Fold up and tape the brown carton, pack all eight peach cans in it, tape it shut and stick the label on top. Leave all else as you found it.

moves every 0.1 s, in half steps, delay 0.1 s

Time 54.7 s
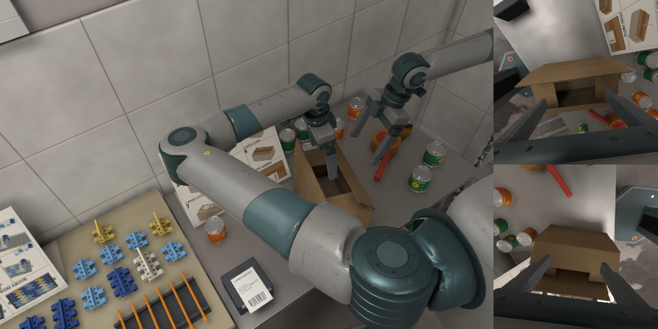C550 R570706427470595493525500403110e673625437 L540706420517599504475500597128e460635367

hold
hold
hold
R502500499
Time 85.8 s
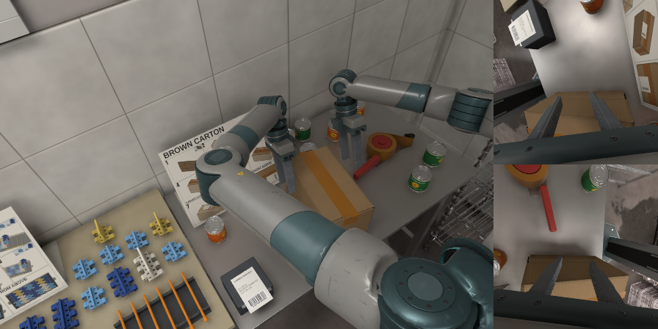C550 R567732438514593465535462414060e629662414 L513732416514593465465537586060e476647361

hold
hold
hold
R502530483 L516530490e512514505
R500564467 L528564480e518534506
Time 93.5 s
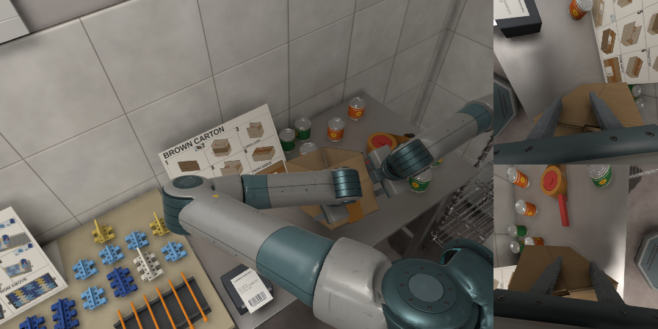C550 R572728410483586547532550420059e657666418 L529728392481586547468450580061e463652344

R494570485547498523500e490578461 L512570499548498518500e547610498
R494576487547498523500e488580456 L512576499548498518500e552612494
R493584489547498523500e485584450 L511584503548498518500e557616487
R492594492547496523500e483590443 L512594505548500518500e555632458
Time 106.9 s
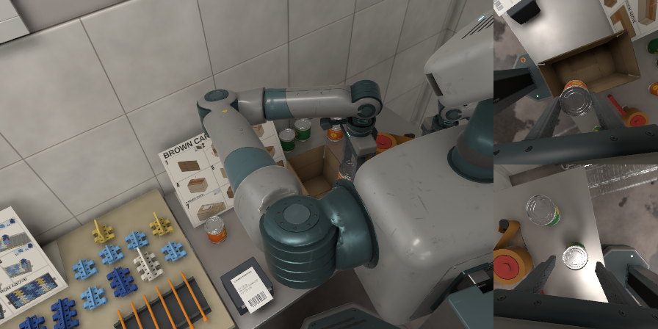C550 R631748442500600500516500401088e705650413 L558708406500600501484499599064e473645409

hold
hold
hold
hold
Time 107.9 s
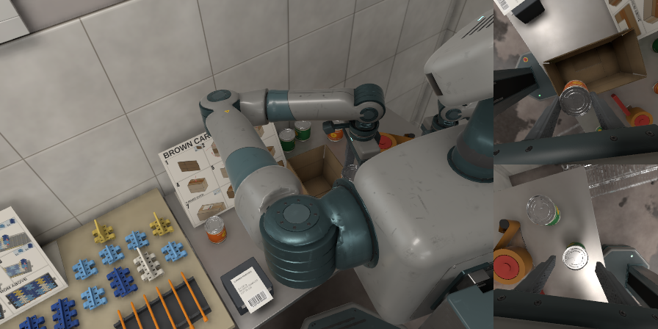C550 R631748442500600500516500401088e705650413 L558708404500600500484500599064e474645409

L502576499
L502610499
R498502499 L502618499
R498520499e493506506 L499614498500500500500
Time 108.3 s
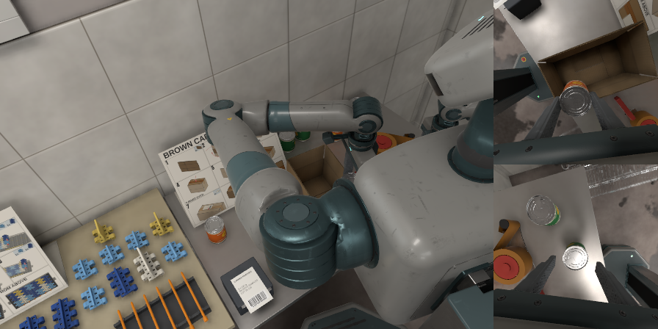C550 R631749442500600500516500401088e705650413 L559723405500600500484500599064e474655406

R498542499e486514510 L499608496
R498556499 L497600497
R498556499 L499594496
R497550497 L501588498
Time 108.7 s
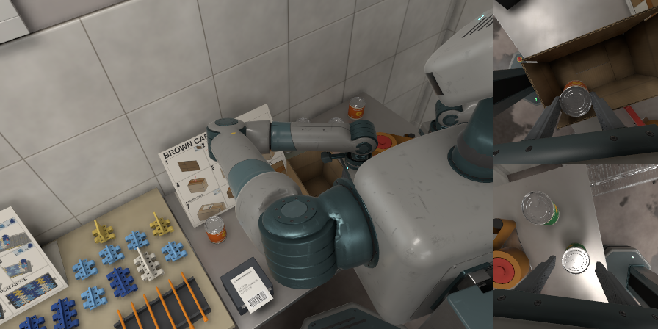C550 R631756442500600500516500401088e703653414 L559740405500600500484500599064e475665403

R499540498500500500460 L505582495
R499526498500500500460 L511574493
R498512499500500500460 L514568492
R498506499502500499490 L513558493
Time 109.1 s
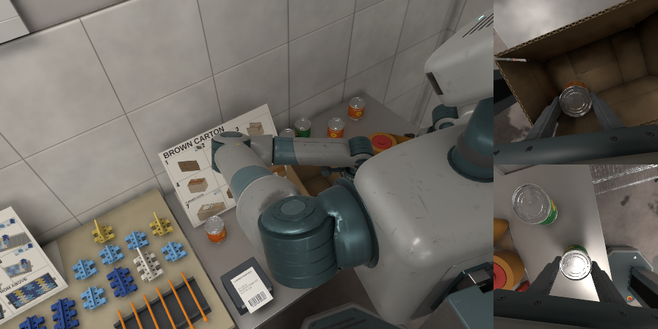C550 R631761442500600500516500401064e701655414 L560754404500600500484500599064e477673399

R498506499500500500490 L509548495500500500510
R498506499500500500490 L504530499500500500508
L501514498
hold
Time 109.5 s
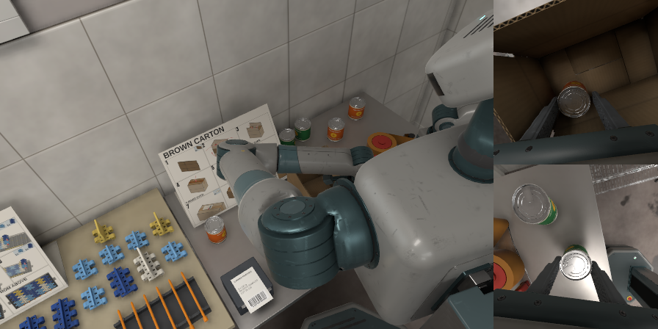C550 R631761442500600500516500401064e701655415 L562760404500600500484500599072e479677398

R499504498
R498498499
R498484499
R495440497
R493386498 L499494498
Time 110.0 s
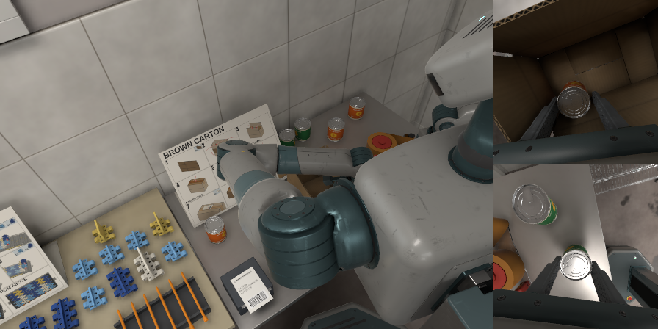C550 R631761442500600500516500401064e702655414 L562760404500600500484500599072e478677398

R489344497 L499474498
R488330495 L499450496
R484328496500500500500 L499432498
R479330497e508440508 L498422499500500500497
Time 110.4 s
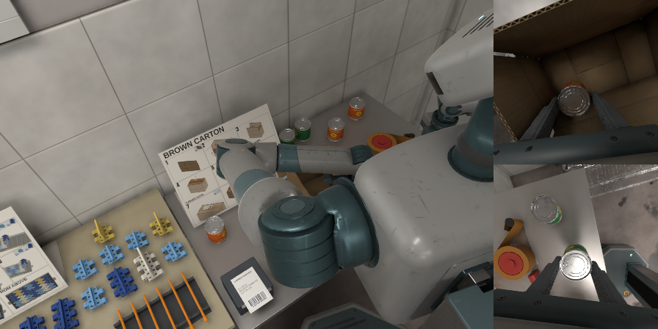C550 R629737442500600500516500401064e706645413 L562756404500600500484500599072e478674399

R455342495e485450531 L498406499e495444526
R426360493e459466554 L499386496
R387400489e419486586 L499370498
R358438486 L491368496500500500519
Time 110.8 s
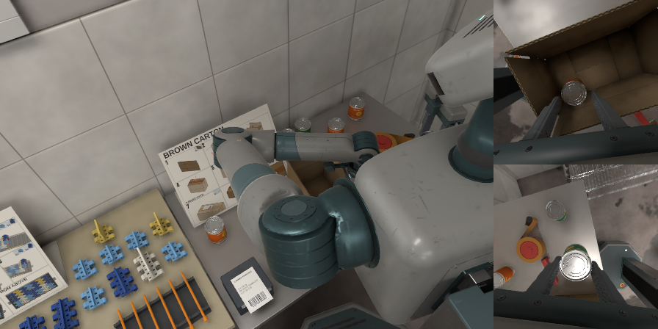C550 R622713441500600500516500401064e701638420 L562740404500600500484500599069e477664404

R339472485 L453394496
R332488485 L409426493
R330494485 L369462489
R328494484 L346482487
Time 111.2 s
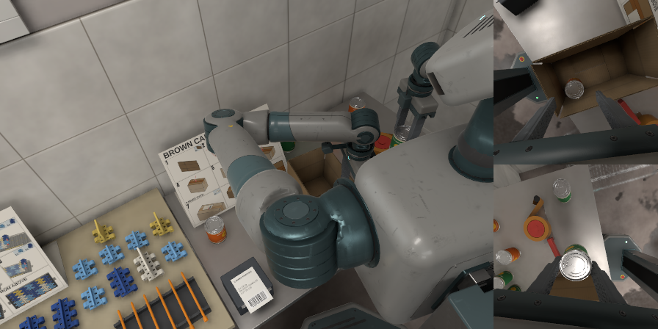C550 R600708440500600500516500401064e684641434 L556725404500600500484500599088e471656405

R330494483e328518568 L337494487
R330496483e327514556 L333498488
R332496485e327510544 L335498488
R332496485e328512531 L333498488
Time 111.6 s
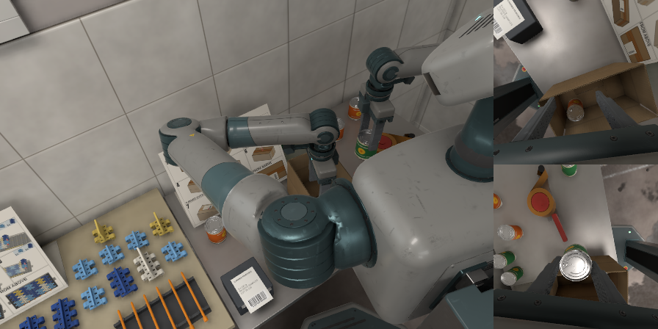C550 R573708438501600500516500401064e656644446 L531723402500600500484500599088e447652392

R332496485e330508520 L333498488
R336496483e333504509 L333498488
R349496486e351502500 L335498488
R370496487e370500493 L335498488
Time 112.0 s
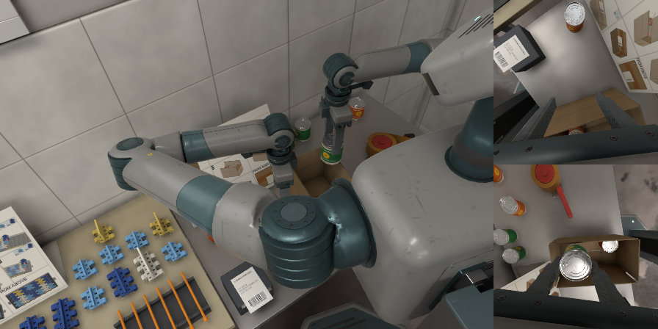C550 R542708436501600500516500401064e622646451 L500723401501600500484500599088e421644365

R415496492 L338498489
R457498495 L338500489
L340512491
L349532493
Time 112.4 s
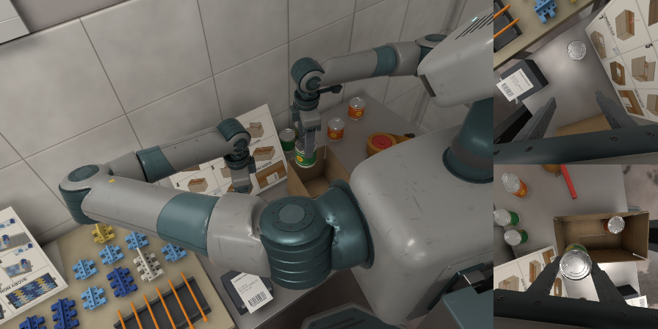C550 R528708435501600500516500401064e611646450 L473723399501600500484500599088e409639342

L376570492e483506428
L405606494e493524456
L438626494e503536489
L464622495
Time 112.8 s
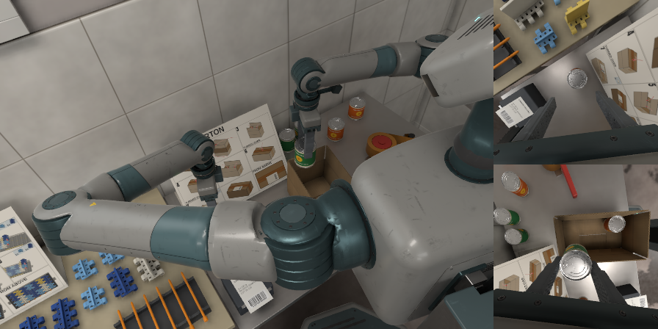C550 R528708435500600500516500401064e611646450 L453735399501600499484501599088e407641332

R504496499 L484584496
L498544499
hold
hold
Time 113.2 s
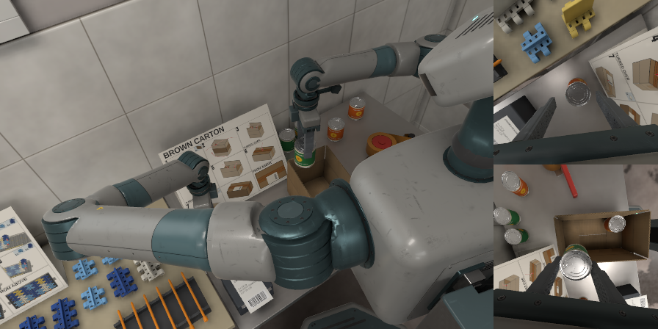C550 R528708435500600500516500401064e611646450 L449748398500600499484501599088e408645333

hold
hold
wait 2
R506496500 L504498501
hold
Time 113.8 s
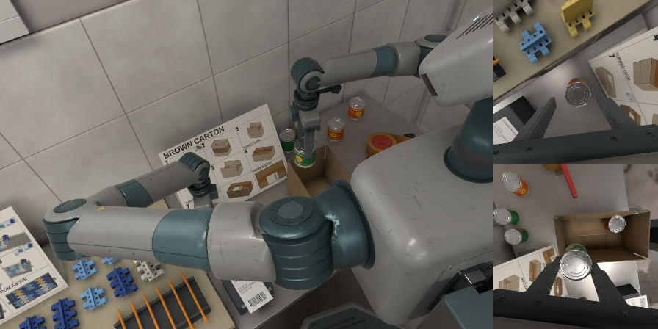C550 R528708435500600500516500401064e611646450 L449749398500600500484500599088e408645333

L504496501
R504498499
hold
hold
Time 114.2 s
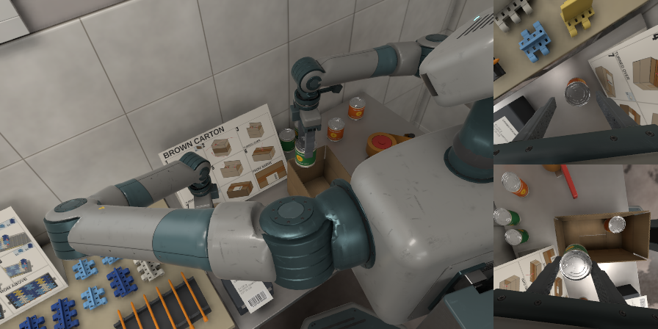C550 R528708435500600500516500401064e612646450 L450749399500600500484500599088e408645334

hold
R509536495
R515576496
R517610495
R512616497 L504502499
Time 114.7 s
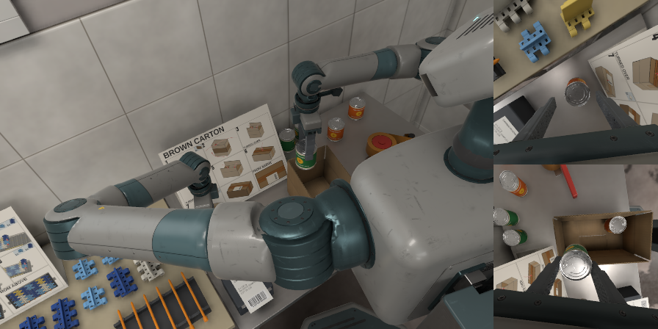C550 R529715435500600500516500401064e613651449 L450748399500600500484500599088e408645334

R505612497 L502520501
R503608497 L502542501
R501602498 L501556502
R501594498 L502558501
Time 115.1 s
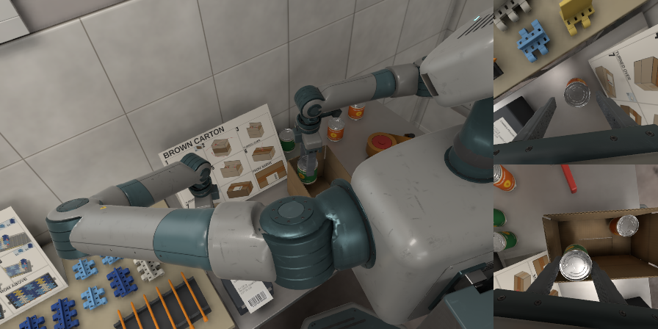C550 R530734435501600500516500401064e614662445 L450753399500600500484500599088e409648335

R500588500e493542481 L502550501
R496580499e489538482 L504540501500502500460
R492574502e483534482 L502524499502502499460
R488568503e478534481 L504512499502500499460
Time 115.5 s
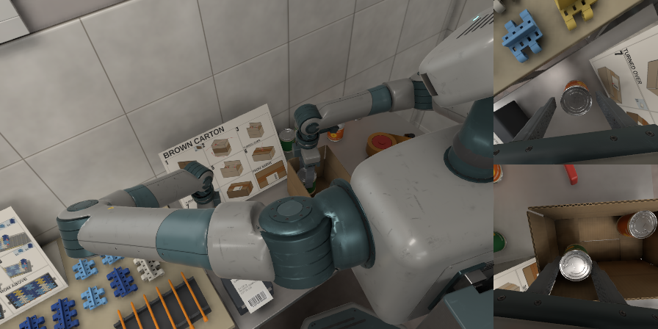C550 R529749435500600500516500401064e613669442 L450761400500600500484500599067e410652337

R488558503 L501506498502500499490
R492548500500500500510 L501506498500500500490
R496528501501500502508 L501506498500500500490
hold
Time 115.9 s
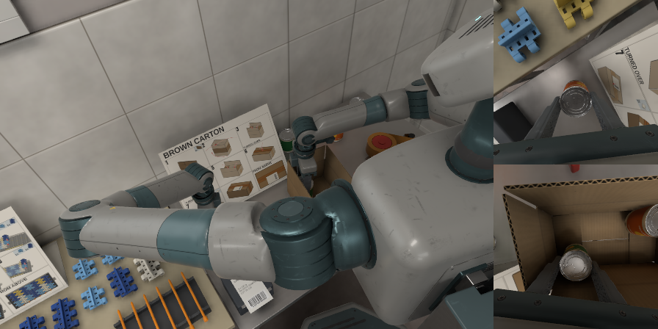C550 R527759435500600500516500401072e610673440 L450761400500600500484500599064e411651337

R502504499
R502500499
L501500498
L503484497
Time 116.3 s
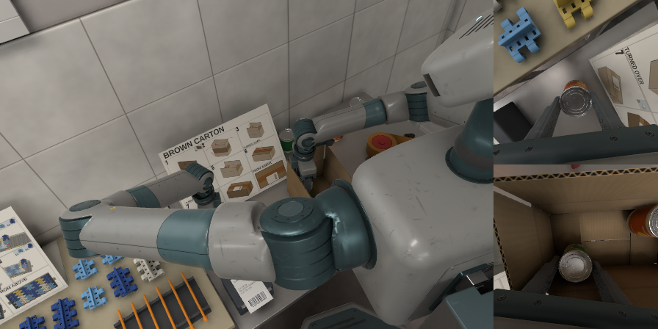C550 R527760436500600500516500401072e610674440 L450761400500600500484500599064e411652337

L506438498
R502494499 L508384500
R504472499 L513342503
R504448499 L515326500e480424480
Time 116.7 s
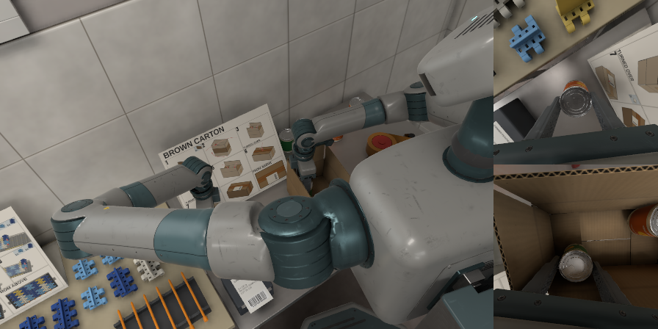C550 R527760436500600500516500401072e611673440 L450748400500600500484500599064e408646334

R504430499 L519324501e484424488
R503422497500500500497 L526328504
R502404499 L552344509
R501384498 L586366519
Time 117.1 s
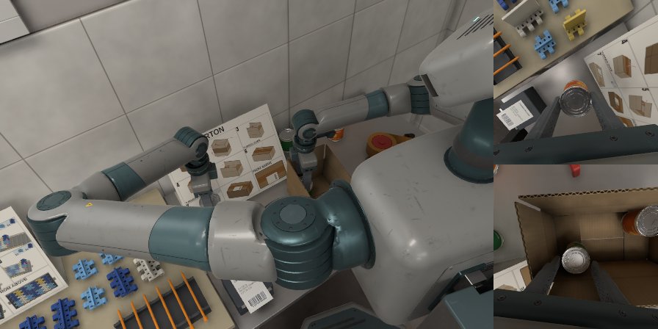C550 R527748436500600500516500401069e612668443 L454721401500600500484500599064e406634332

R502366499 L623408525
R511366501499500498519e501422529 L649446533
R549394512 L663476537e556506649
R593430523 L669490538e571508657
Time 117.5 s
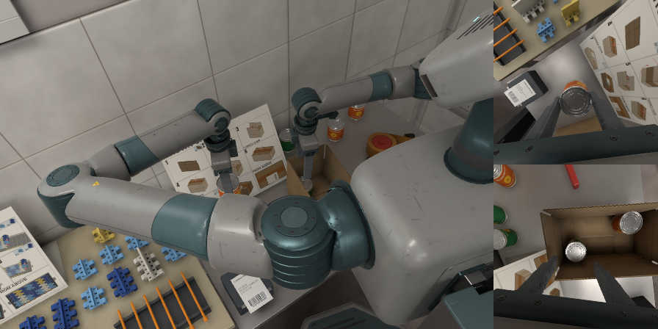C550 R529727436500600501516501401088e613656447 L475709406500600500484500599064e412633351

R635466532 L671494535
R657484539 L673494535
R664494541 L671494535
R666498541 L671496535
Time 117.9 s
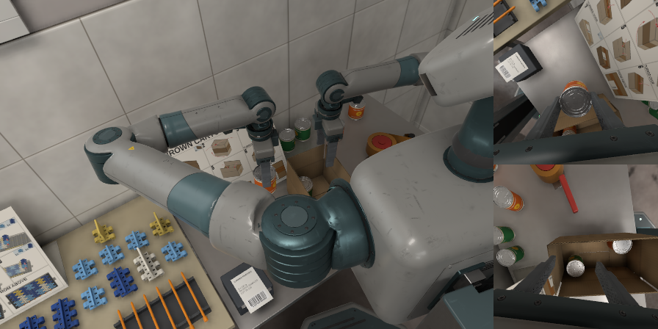C550 R552723442500600501516501401088e636652449 L502709412500600500484500599064e426635376

R664498539 L669498536
R664498541 L668498534
R664498541 L669496536e643512611
R664498541 L666496534e648506599
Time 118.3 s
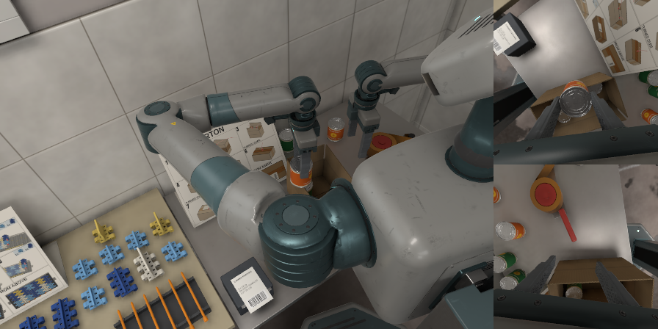C550 R578723449500600500516500401088e663650443 L530709418500600499484501599064e448638396

R664498539 L653496532e642506582
R664498539 L631496527e622506563
R664498539 L587496516e583506538
R662498540 Le542502518
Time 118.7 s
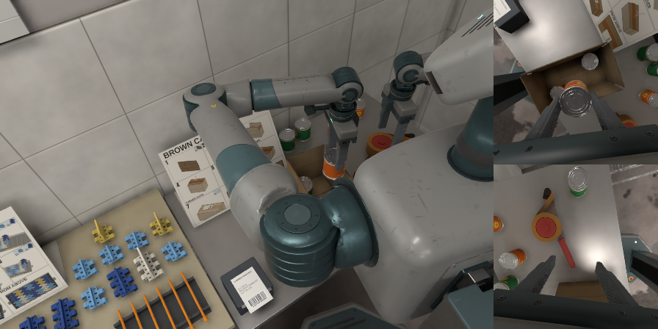C550 R605723456500600500516500401088e686645432 L553709423500600499484501599064e469638408

R660498540 L511496501
R658498541
R658510541
R653530538
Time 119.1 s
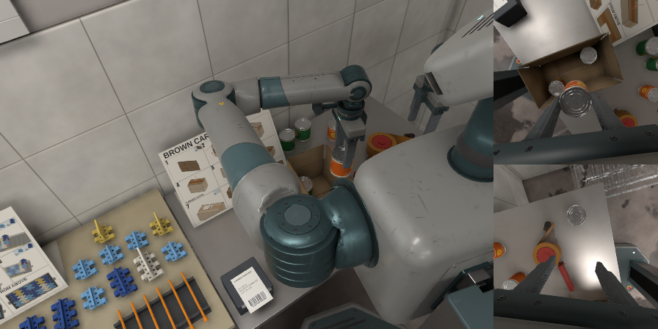C550 R631723463500600500516500401088e702640419 L554709423500600500484500599064e470638409

R630570532e542498454
R599606523
R562624515
R535622507
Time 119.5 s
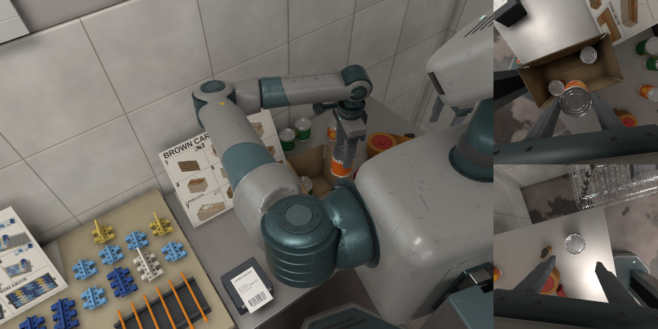C550 R650737468500600499516499401088e707641413 L555709424500600500484500599064e471638409

R515586502
hold
R501512498
R499500496
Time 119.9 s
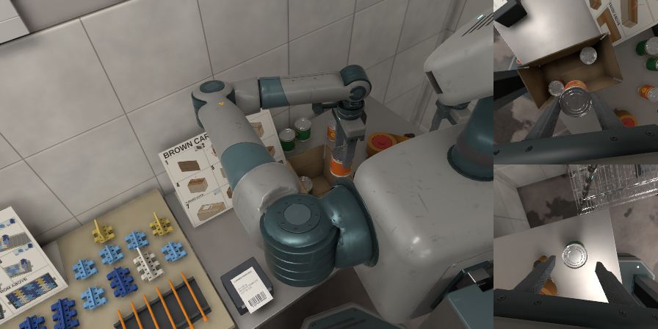C550 R652749469500600499516499401088e706645413 L554709424500600500484500599064e470638409

hold
hold
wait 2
R495496497 L495498495
R493496496
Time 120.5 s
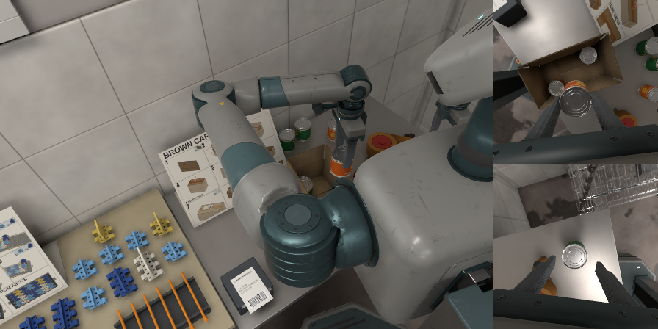C550 R652749468500600500516500401088e706645413 L554709424500600500484500599064e470638409

hold
hold
hold
hold
L491536498
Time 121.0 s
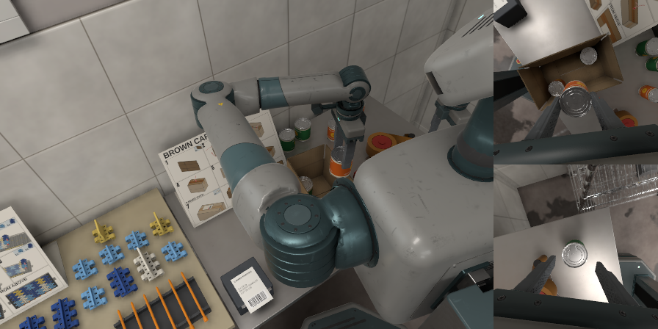C550 R651749468500600500516500401088e706645413 L554709423500600500484500599064e470638409

R499496498 L487576497500502500500
L484610496
R499500498 L491618496
R503520503 L495614497
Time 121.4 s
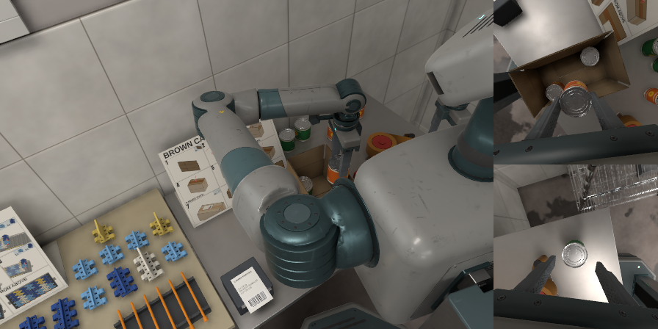C550 R651748468500600500516500401088e706645413 L552724423500600499485501599064e469648406

R508542506 L499606496
R507556504 L499596496
R504558501 L499588496e511548489
R499550498 L499582496
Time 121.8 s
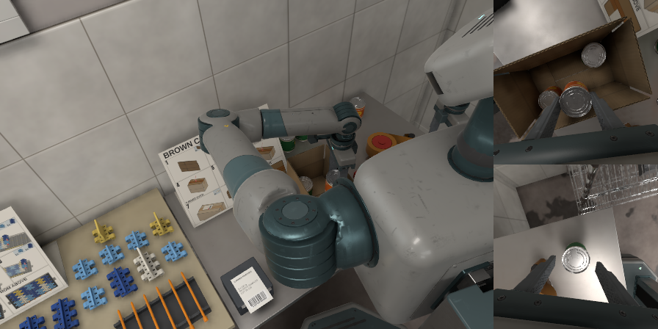C550 R652756470500600500516500401088e704649414 L552741423500600499485501599064e471658404

R499540496502500499460 L499580496
R499524496502500499460 L499576498
R499510498502500499460 L499574496
R499504498500500500460 L502558491
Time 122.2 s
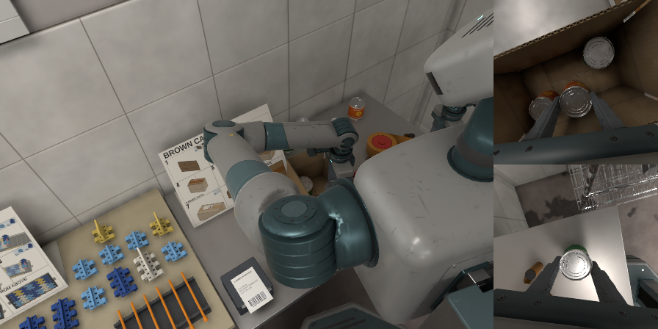C550 R652761469500600500516500401064e702651415 L552754423500600500485500599064e473665402

R499504498500500500490 L507542486
R499504498500500500490 L513522478
R499502496500500500490 L518510473
R499496498 L520504468
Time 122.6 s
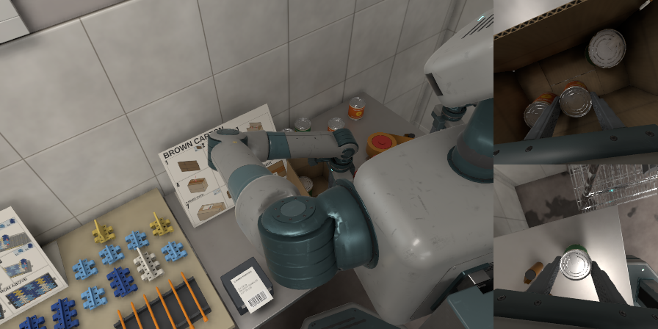C550 R652761470500600500516500401064e702651415 L554760421500600500485500599064e474670400

R499482496 L519506470500500500510
R497438497e514468496 L514504476500500500508
R493386496e523450492
R490346494e531432485
